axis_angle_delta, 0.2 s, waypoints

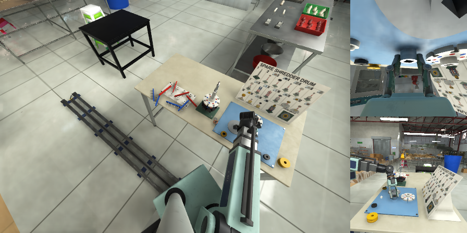R 616 190 24, 48 -39 -79, 63 78 -1, 39. Base. Camera -10 226 783, 26 42 -87, 85 -53 0

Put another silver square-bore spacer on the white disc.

position: 0.0 0.0 0.0; rotation: 0.02 0.15 -0.99 0.1; gripper: 0.1
base: 0.0 0.0 0.0
